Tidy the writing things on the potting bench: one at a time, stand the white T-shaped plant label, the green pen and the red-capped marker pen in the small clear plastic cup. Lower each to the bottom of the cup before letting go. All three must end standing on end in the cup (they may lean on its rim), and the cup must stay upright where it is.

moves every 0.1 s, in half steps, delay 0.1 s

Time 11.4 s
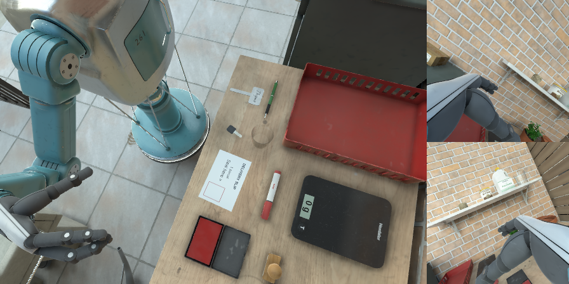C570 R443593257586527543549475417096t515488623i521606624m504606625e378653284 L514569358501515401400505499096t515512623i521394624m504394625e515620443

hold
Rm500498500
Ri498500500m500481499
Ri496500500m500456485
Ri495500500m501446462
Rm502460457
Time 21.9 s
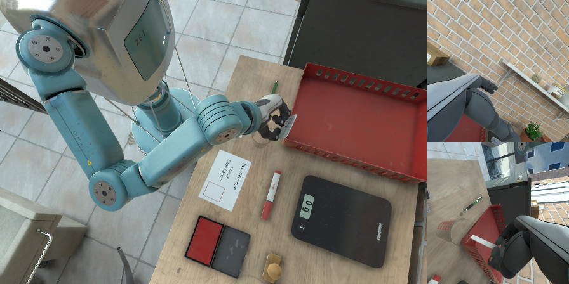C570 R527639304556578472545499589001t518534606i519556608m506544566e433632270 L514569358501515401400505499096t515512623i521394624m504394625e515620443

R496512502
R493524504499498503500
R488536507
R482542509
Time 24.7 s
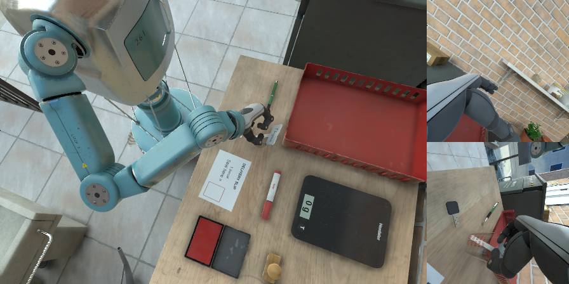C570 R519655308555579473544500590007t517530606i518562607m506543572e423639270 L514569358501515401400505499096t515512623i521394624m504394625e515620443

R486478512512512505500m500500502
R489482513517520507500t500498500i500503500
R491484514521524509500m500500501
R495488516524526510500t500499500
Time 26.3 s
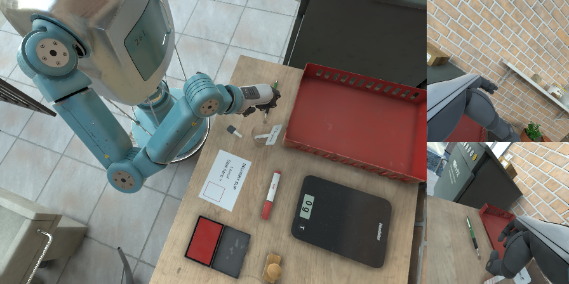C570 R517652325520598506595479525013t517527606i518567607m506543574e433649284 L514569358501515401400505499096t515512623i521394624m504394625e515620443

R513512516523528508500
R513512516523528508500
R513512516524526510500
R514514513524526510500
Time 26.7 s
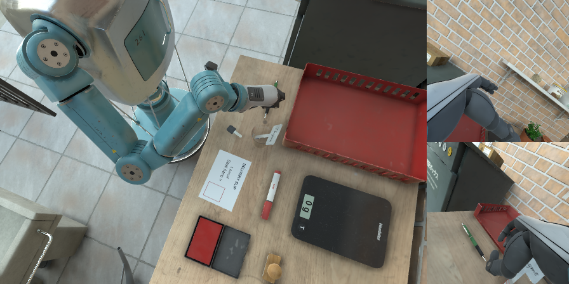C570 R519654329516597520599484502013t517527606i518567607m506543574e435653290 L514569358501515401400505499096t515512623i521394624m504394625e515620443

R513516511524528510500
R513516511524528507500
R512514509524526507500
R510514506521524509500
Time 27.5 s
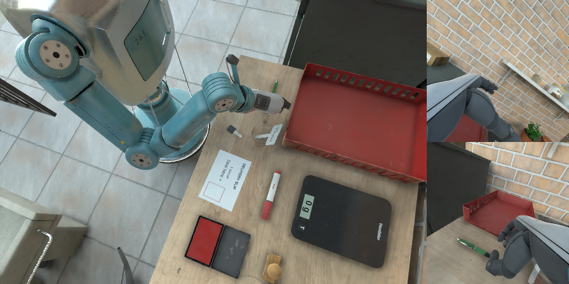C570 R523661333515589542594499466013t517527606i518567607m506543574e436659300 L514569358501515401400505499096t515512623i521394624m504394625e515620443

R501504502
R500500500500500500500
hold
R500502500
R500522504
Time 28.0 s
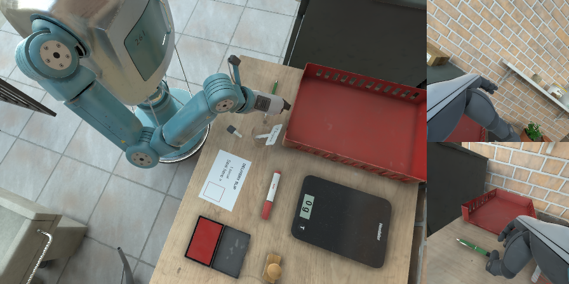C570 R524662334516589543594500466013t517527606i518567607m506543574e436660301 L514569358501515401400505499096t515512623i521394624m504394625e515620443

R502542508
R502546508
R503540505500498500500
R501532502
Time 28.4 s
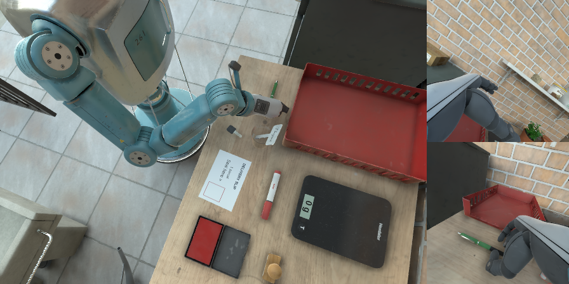C570 R524670335515589543594500466013t517527606i518567607m506543574e432662302 L514569358501515401400505499096t515512623i521394624m504394625e515620443

R500520500
hold
R500502500
R500502500t500503500i500498500
Rt500505500i500496500
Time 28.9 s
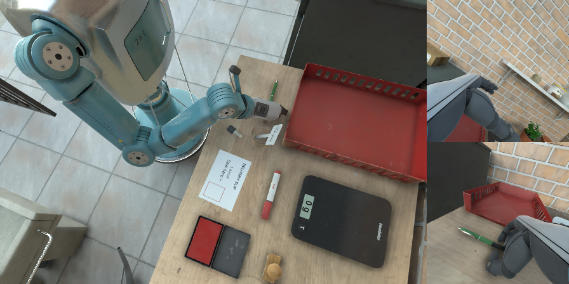C570 R524673335515589543594500466012t517528606i518566607m506543574e431663302 L514569358501515401400505499096t515512623i521394624m504394625e515620443

Ri500496500
Ri500496500
Ri501496500
Rt500501500i501495500
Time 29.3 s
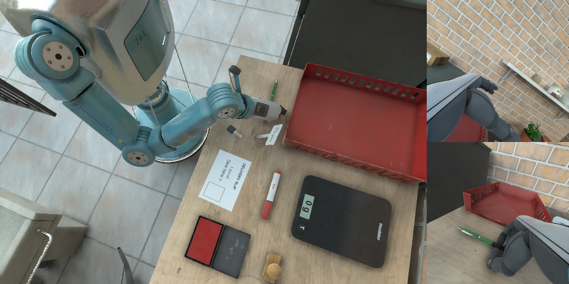C570 R524673335515589543594500466005t518532606i518561607m507543574e431663303 L514569358501515401400505499096t515512623i521394624m504394625e515620443

Rt500502500i501495500
Rt500503500i500495500
Rt499503500i500495500
Rt499503500i500495500
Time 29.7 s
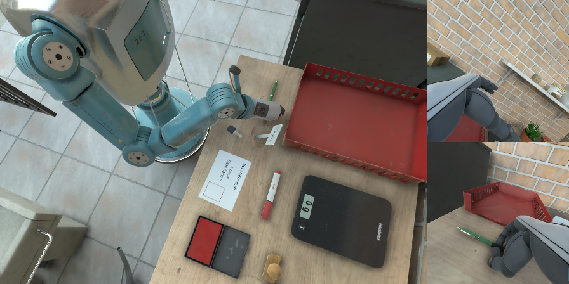C570 R524673335515589543594500466000t518535606i519555608m507543574e431663303 L514569358501515401400505499096t515512623i521394624m504394625e515620443

Rt500500499i500499499
Rt501503497i501497497m500500498
Rt501507496i501494496m500500497
Rt500505498i501496498m500500497
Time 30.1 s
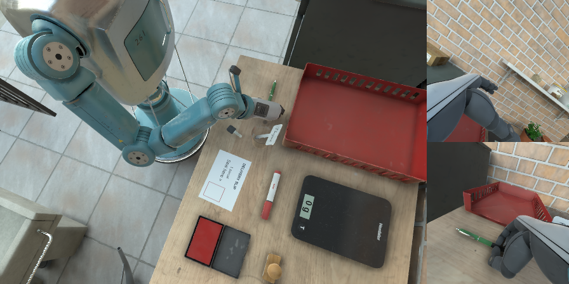C570 R524673335515589543594500466000t518535605i519555607m507543572e431663303 L514569358501515401400505499096t515512623i521394624m504394625e515620443

Rt500501499i500498499m500500497
Rm500500497
Rm500500497
Rt500503500i501496499m500500497
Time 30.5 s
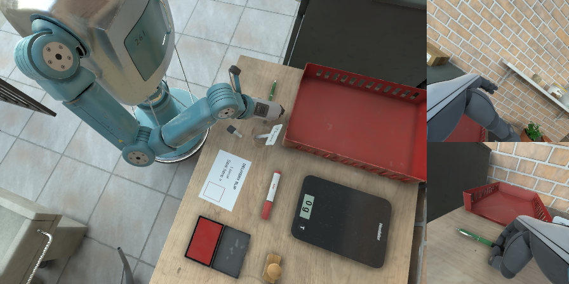C570 R524673335515589543594500466000t518535605i519555607m507544569e431663303 L514569358501515401400505499096t515512623i521394624m504394625e515620443

hold
R500498500m500500497
R499482498495498498500
R495464496490496494500
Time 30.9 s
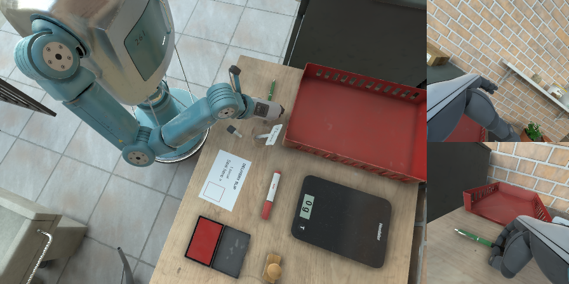C570 R524672335515590542594499467000t518535606i519554608m507544565e432662302 L514569358501515401400505499096t515512623i521394624m504394625e515620443

R491454491484492491500t500504498m500501498
R488454491476488490500e509480470
R485452485471486488500
R482448480469486485500
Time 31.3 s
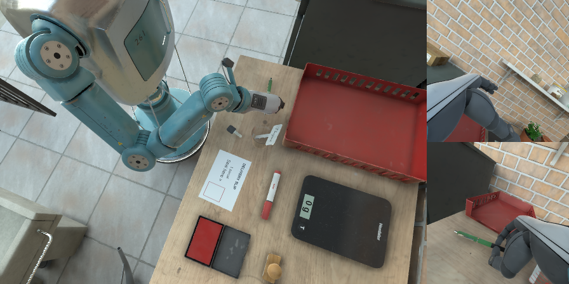C570 R522662332520594528596487476000t518535606i519554608m507545563e433659297 L514569358501515401400505499096t515512623i521394624m504394625e515620443

R482448475469486485500
R480448472469484485500
R479448470469484485500
R479448466468484483500
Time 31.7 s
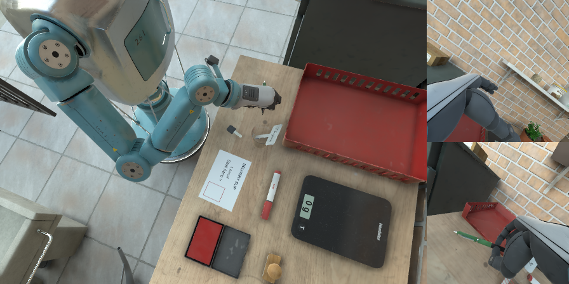C570 R518650325529595508595471491000t518535606i519554608m507545563e432654288 L514569358501515401400505499096t515512623i521394624m504394625e515620443

R482450462468486483500
R483452459468486483500
R484454458469486485500
R485458460469484485500
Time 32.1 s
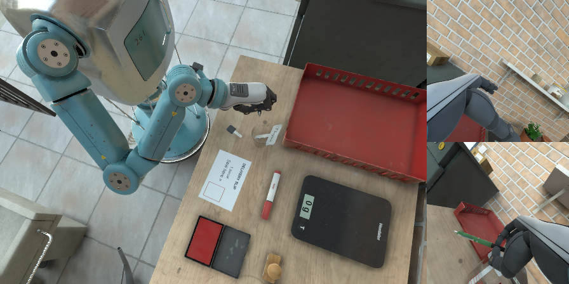C570 R514640316541590489591460510000t518535606i519554608m507545563e428648279 L514569358501515401400505499096t515512623i521394624m504394625e515620443

R487462459468484483500
R489464458468486483500
R492470459470486482500
R492474459470486482500
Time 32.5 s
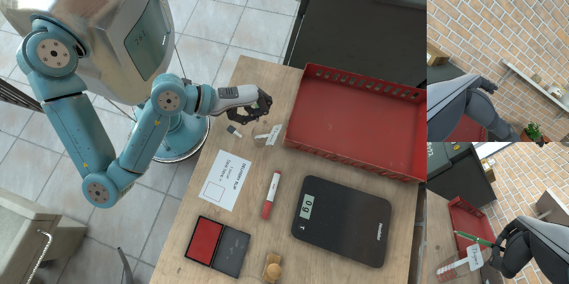C570 R512631306556578473582453533000t518535606i519554608m507545563e419641271 L514569358501515401400505499096t515512623i521394624m504394625e515620443

R493480461470486482500
R494484464469484480500
R497494470469484480500
R499498473470486482500
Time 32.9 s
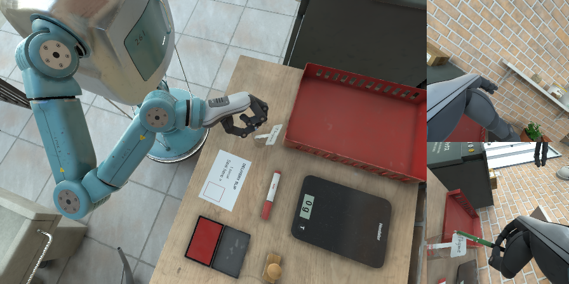C570 R512628299568564465571451550000t518535606i519554608m507545563e407636265 L514569358501515401400505499096t515512623i521394624m504394625e515620443

R499504478474488485500
R499510482476490485500
R501516488483492489500t501504499
R501520493489494492500
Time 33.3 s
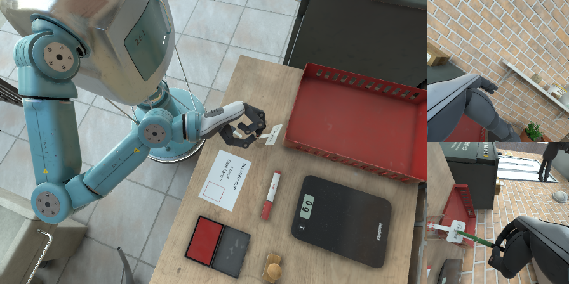C570 R512629295577550461562454564000t518535606i519554608m507545563e400634264 L514569358501515401400505499096t515512623i521394624m504394625e515620443

R502514495
hold
R500500500
hold
R500502500
R503510501504502498500
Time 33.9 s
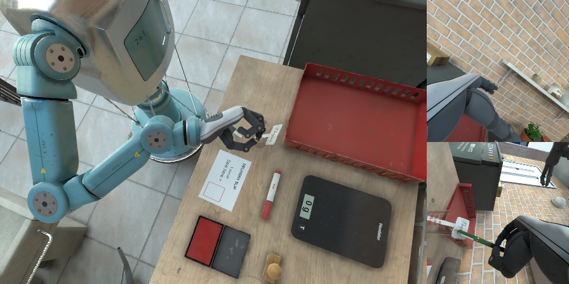C570 R512631294579548460560455566000t518535607i519554608m507545563e398634264 L514569358501515401400505499096t515512623i521394624m504394625e515620443

R504520500508506494500
R507534501508506494500
R509544504
R513548511502502499500
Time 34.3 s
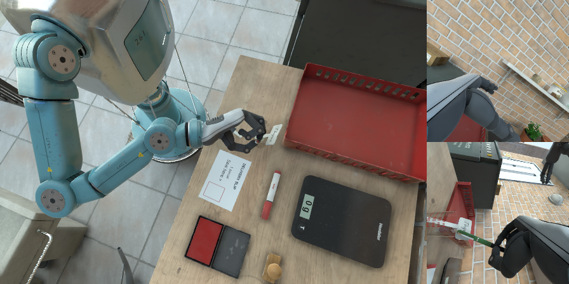C570 R514636294579547460561450562000t518535607i519554608m507545563e398643269 L514569358501515401400505499096t515512623i521394624m504394625e515620443

R512548518
R510542519
R509534516
R507524510
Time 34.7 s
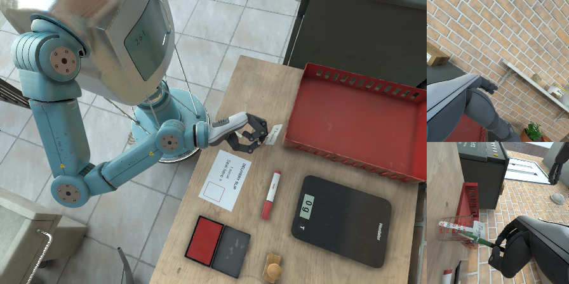C570 R516646298579547460561450561000t518535607i519554608m507545563e399650275 L514569358501515401400505499096t515512623i521394624m504394625e515620443

R505514504t501503498i500497498
R501508502t500501499i500499499
Rt500499500i500501500
Rt500499500
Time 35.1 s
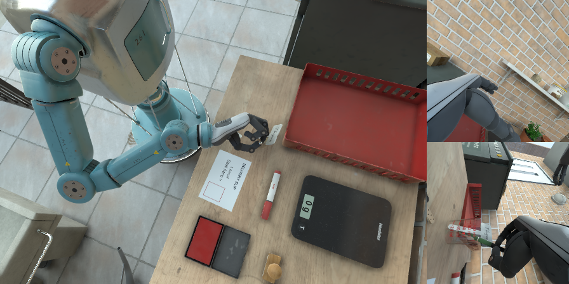C570 R517648299579547460561450561000t518535606i519555608m507545563e399652276 L514569358501515401400505499096t515512623i521394624m504394625e515620443

Rt500498500i500502500
Rt500497501i500503500
Rt500494500i500507500m500500502
Rt500494501i499509500m500499505
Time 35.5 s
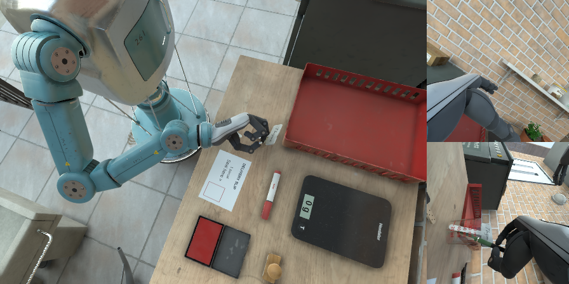C570 R517648299579547460561450561004t518532607i519558608m507545563e399652276 L514569358501515401400505499096t515512623i521394624m504394625e515620443

Rt500497499m500500506
Rm500500506
Rm499500506
hold
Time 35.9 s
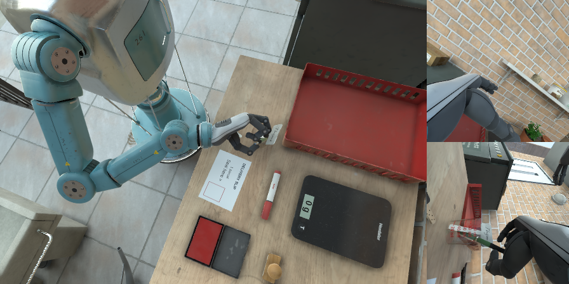C570 R517648299579547460561450561012t518528606i518566608m507544571e399652276 L514569358501515401400505499096t515512623i521394624m504394625e515620443

hold
R491494505t499498500i499502499m500500501
R481488510
R468480517
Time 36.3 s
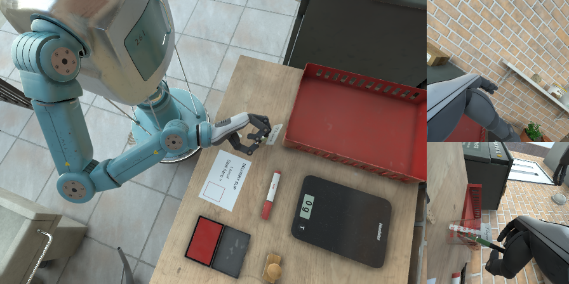C570 R515648299579547460561450561014t517527606i518567608m506544574e397651276 L515569358501515401400505499096t515512623i521394624m504394625e515620443

R461476521i500501500
R472484515
hold
hold
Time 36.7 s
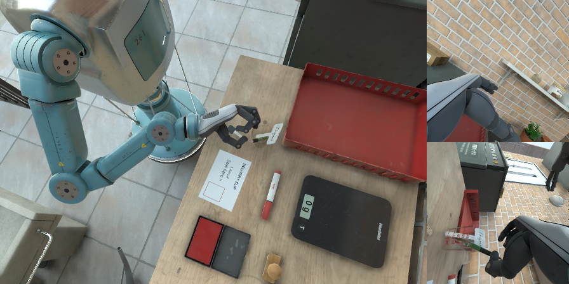C570 R509644303579547460561450561015t517526606i517568607m506544574e394651276 L514569358501515401400505499096t515512623i521394624m504394625e515620443

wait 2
Rt501498504i499504506
Rt501488514i498515515
Rt501476517i498528516
Rt499470512i499530508
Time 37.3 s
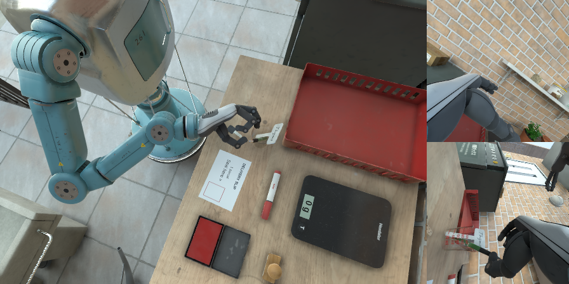C570 R509644303579547460561450561036t518513620i515586623m506544574e394651276 L514569358501515401400505499096t515512623i521394624m504394625e515620443

Rt500475504
Rt498487500i501508499
Rt498494499
hold
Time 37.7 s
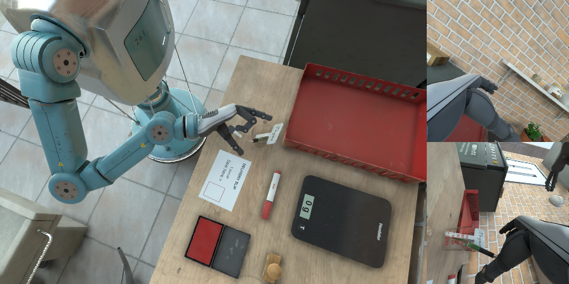C570 R509644303579547460561450561071t516488623i516606624m506544574e394651276 L514569358501515401400505499096t515512623i521394624m504394625e515620443

R499498498t499505501i500498501
R493486488506500503500t499512501i499492501
R490476473514502509500t499512501i499489502
R495474457523502513500t500511500i500488501
R503476446528504514500t500510500i500488500
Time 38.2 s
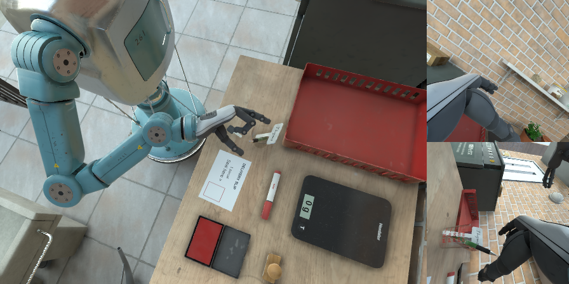C570 R508641299576553463564448557054t515501625i515596626m506544574e393643270 L514569358501515401400505499096t515512623i521394624m504394625e515620443

R506480440531506515500t500511500i500490500
R508486439532506517500t500511500i500490500
R511492440532506517500t500510500i500489500
R512496441534508516500t500509500i500489500
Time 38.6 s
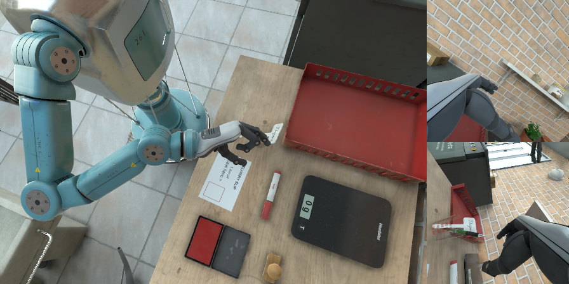C570 R509637286568569474572445542034t515514625i515582626m506544574e393631262 L514569358501515401400505499096t515512623i521394624m504394625e515620443

R512500446534508516500t500508500i500495500
R511504449532508517500t500502500i500494500
R511508453532508517500t500503500
R512510455532510517500t500503499i500494499
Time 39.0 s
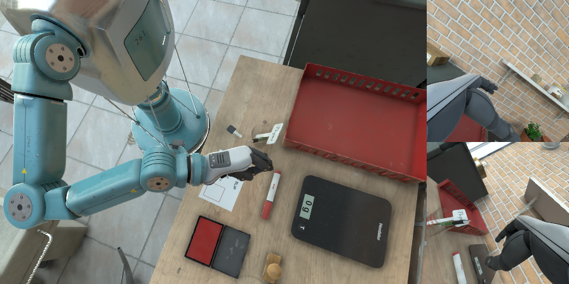C570 R511638275557581489581446524022t515521625i515573626m506544574e395624259 L514569358501515401400505499096t515512623i521394624m504394625e515620443

R511510458532510517500t500502500i500499500
R511512462532508517500t500501500
R511516465531508515500
R510516468531510515500
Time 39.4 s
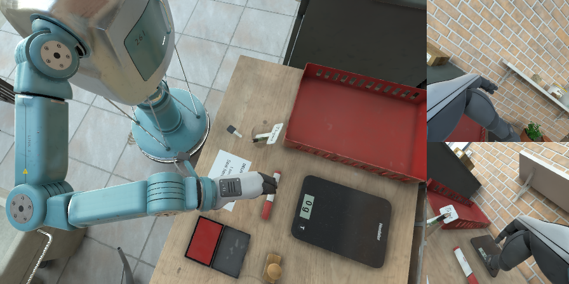C570 R513641267546588506588453506019t515523625i515571626m506544574e400624259 L514569358501515401400505499096t515512623i521394624m504394625e515620443

R509518470532510517500
R510518472532510517500
R509520475532510517500
R508520477531510515500
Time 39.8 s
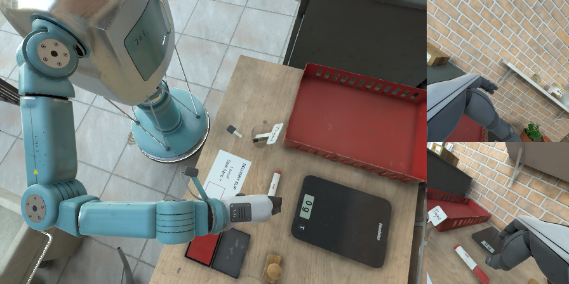C570 R515645261536590525593465489019t515523625i515571626m506544574e406626260 L514569358501515401400505499096t515512623i521394624m504394625e515620443

R507520480531510515500
R508520482532510517500
R508522485532510517500
R506522486529510516500
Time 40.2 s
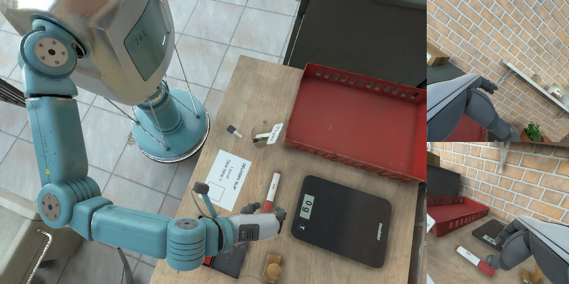C570 R516649258528586544595481476019t515523625i515571626m506544574e413628262 L514569358501515401400505499096t515512623i521394624m504394625e515620443

R504524491526510515500
R503524494525508512500
R504526495519506510500
R504526498513504507500
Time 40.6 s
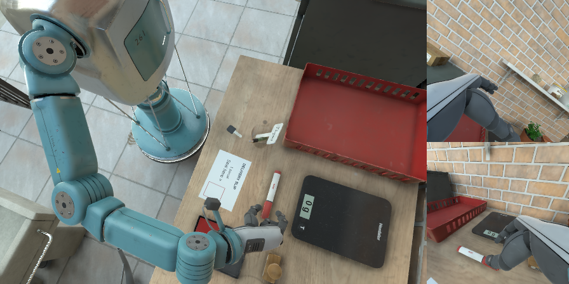C570 R517654257523578558595496468019t515523625i515571626m506544574e418629263 L514569358501515401400505499096t515512623i521394624m504394625e515620443

R503516501
hold
R500500500
hold
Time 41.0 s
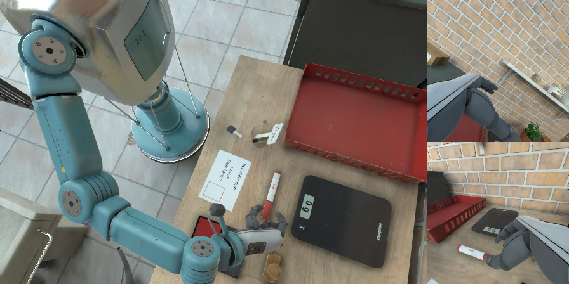C570 R518657257522576561594500467019t515523625i515571626m506544574e419630264 L514569358501515401400505499096t515512623i521394624m504394625e515620443

R500504500
R502522508
R505540513
R505546513
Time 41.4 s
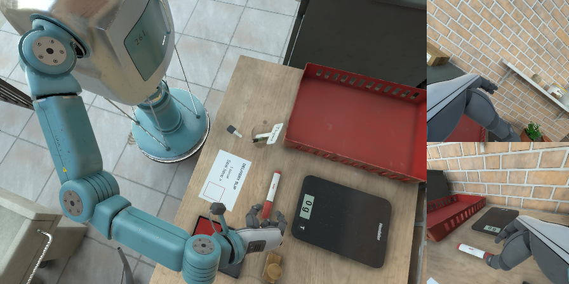C570 R518661258522576561594500467019t515523625i515571626m506544574e419632265 L514569358501515401400505499096t515512623i521394624m504394625e515620443

R504542507e500510504
R500532504e501506502
R500520500
R500510500
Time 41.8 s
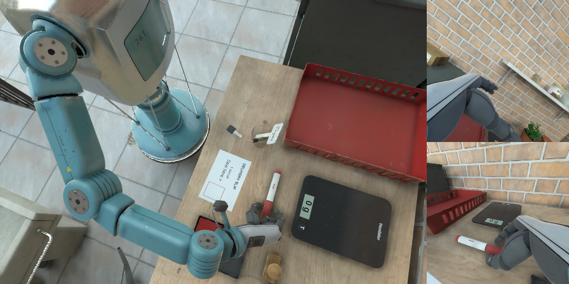C570 R518668259522576561594500467019t515523625i515571626m506544574e419634266 L514569358501515401400505499096t515512623i521394624m504394625e515620443

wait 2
Rt499505500i500493500
hold
Rt499506500i500493500
Rt499506500i500493500
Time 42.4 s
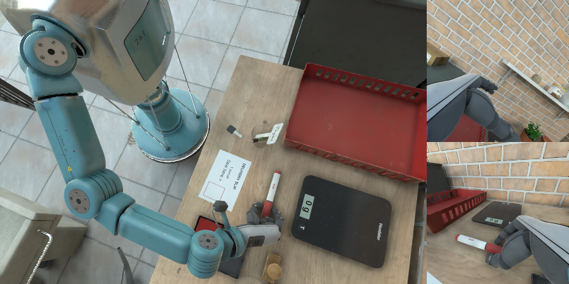C570 R518668259522576561594500467013t516527625i515565626m506544574e419634266 L514569358501515401400505499096t515512623i521394624m504394625e515620443

Ri500493500
Rt499506499i501492499
Ri501493497
Rt500513496i502487495m500500497
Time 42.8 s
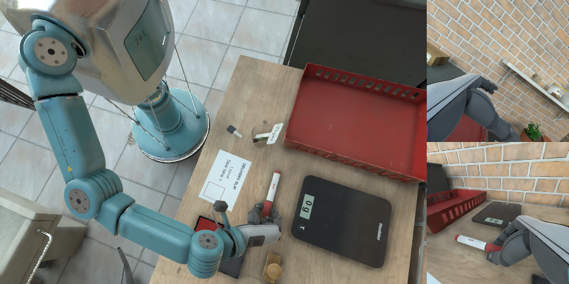C570 R518668259522576561594500467008t516530625i516561627m506544574e419634266 L514569358501515401400505499096t515512623i521394624m504394625e515620443

Rt501520493i503481492
Rt501521492i503480492m500500497
Rt501521493m500500497
Rt501520493m500500497
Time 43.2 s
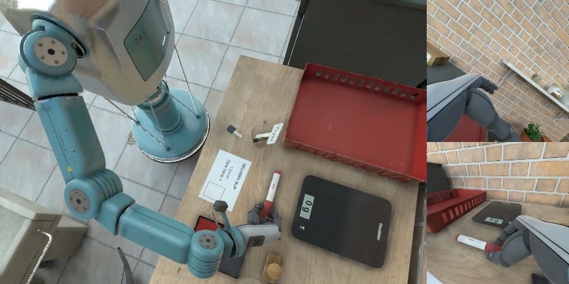C570 R518669259522576561594500467006t516531624i515560625m506544571e419634266 L514569358501515401400505499096t515512623i521394624m504394625e515620443

Rm500500497
Rt501517495i503483494m500500497
Rt500511497i502488497m500500497
R498494501497498499500t500509497i502490497m500500497
R493484504494494497500t500511497i502489497m500500497
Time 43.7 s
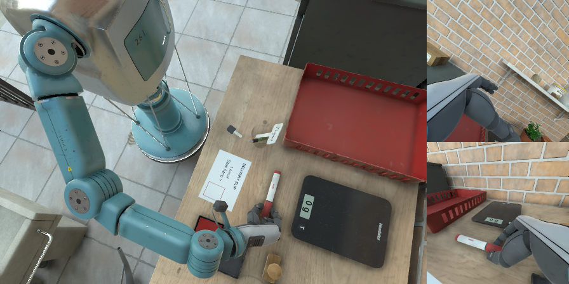C570 R518668259522577560594499467007t516530624i516560626m506544566e419634266 L514569358501515401400505499096t515512623i521394624m504394625e515620443

R489476508489490492500t500510498i501490497m500500497
R485472510484486491500m500501498
R482472512480482488500t501511497
R481474515478478485500
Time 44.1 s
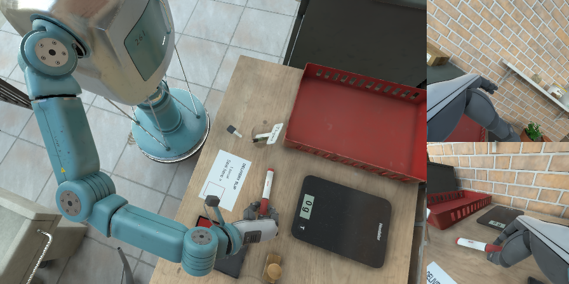C570 R515663261521582553597489477008t515530625i515560626m506545563e414632264 L514569358501515401400505499096t515512623i521394624m504394625e515620443

R477474517475476484500
R475470518474476485500
R476470519475478484500
R476470522476478485500
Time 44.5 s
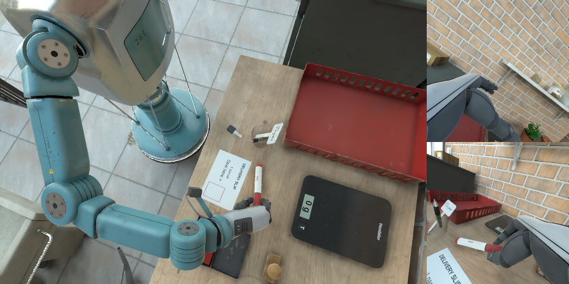C570 R510657265524588541597475497008t515530624i515560626m506545563e407630262 L514569358501515401400505499096t515512623i521394624m504394625e515620443

R474468523475476486500
R473468526475476486500
R472468529475478484500
R472466529475478484500
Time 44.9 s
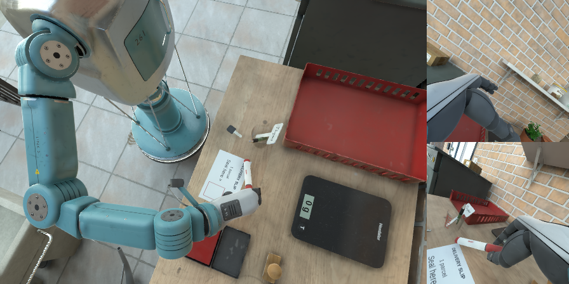C570 R505650270528592528592466519008t515530624i515560626m506545563e400627260 L514569358501515401400505499096t515512623i521394624m504394625e515620443

R473464530476478485500
R474464532475478486500
R475466534475476486500
R478466535475476486500
